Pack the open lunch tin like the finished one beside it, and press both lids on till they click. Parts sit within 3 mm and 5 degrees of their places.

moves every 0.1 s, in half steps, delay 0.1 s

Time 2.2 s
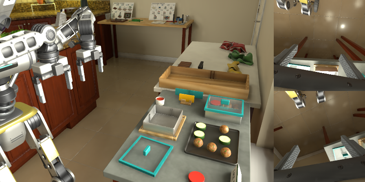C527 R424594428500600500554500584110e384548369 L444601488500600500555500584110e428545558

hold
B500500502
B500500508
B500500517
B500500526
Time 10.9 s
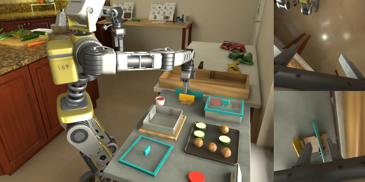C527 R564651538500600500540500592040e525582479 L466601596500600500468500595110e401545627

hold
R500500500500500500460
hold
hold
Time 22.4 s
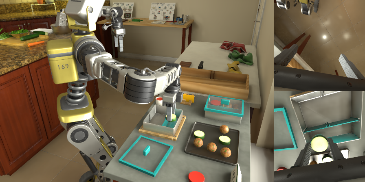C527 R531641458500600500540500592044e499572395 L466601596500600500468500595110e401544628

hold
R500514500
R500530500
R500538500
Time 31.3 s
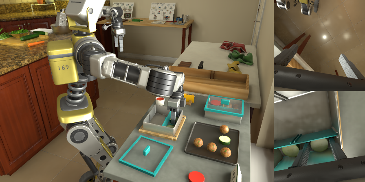C527 R539657476500600500540500592051e516577412 L466601596500600500468500595110e401545627

hold
hold
hold
R500484500
R499470496500500500460
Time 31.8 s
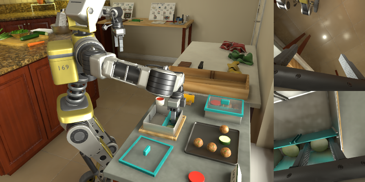C527 R539656476500600500540500592048e516576412 L466601596500600500468500595110e401545627

R493476483500500500460
R485494468500500500460
R482506460500500500481
R482512462
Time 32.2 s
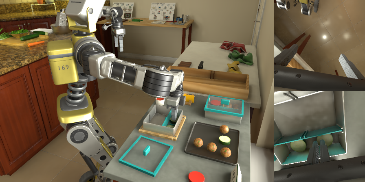C527 R537653470500600500540500592006e512575406 L466601596500600500468500595110e401545627

R488522475
R494528489
R497522490
R494510485
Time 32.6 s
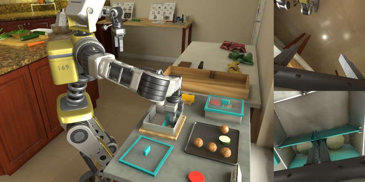C527 R535658466500600500540500592000e509577404 L466601596500600500468500595110e401545627

R491502481
R491500483
R494500489
R500500498
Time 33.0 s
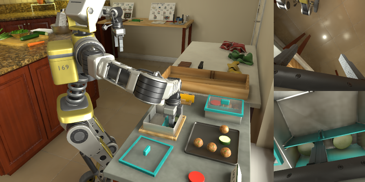C527 R533659463500600500540500592000e506577401 L466601596500600500468500595110e401545627

R509500517
R515500532e528496528
R515500534
R512500527
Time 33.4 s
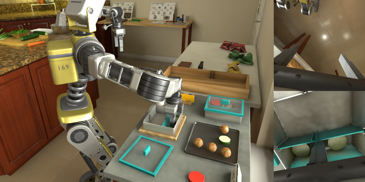C527 R536658468500600500540500592000e511576406 L466601596500600500468500595110e401545627

R509500521
R509500517
hold
R501498504
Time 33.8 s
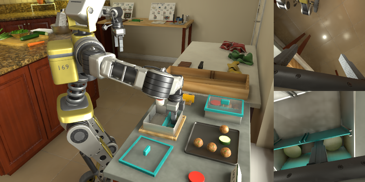C527 R537659471500600500540500592000e513577409 L466601596500600500468500595110e401545627

R498492498
R497486494
hold
hold
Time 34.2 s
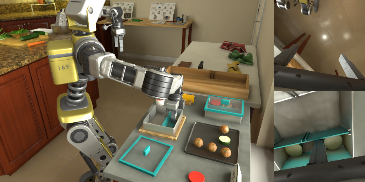C527 R537657471500600500540500592000e513576408 L466601596500600500468500595110e401545627

R500500498
hold
R500492500
R500452500
R506414497
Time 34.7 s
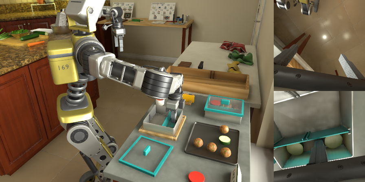C527 R537653471500600500540500592000e512575407 L466601596500600500468500595110e401545627

R531416479
R559442459500500500540
R577472446500500500540
R586490439500500500540
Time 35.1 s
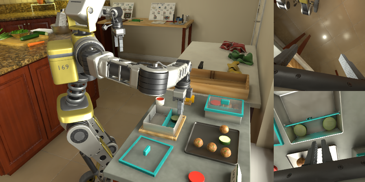C527 R550639461500600500540500592051e509571404 L466601596500600500468500595110e401545627

R588498439498500500515e507494509
R588500439
R590500438
R588504439500500500500
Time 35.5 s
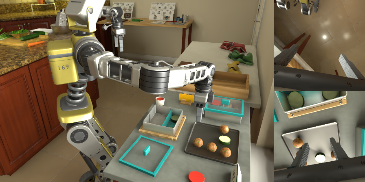C527 R570639448500600500540500592055e511571406 L466601596500600500468500595110e401545627

R586514441
R581526444
R561542459
R537552476
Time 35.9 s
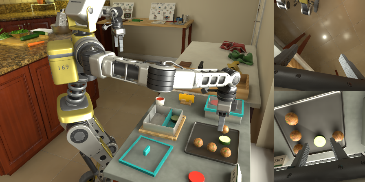C527 R584644438499600500540500592055e517574414 L466601596500600500468500595110e401545627

R519536489
hold
R500500500
hold
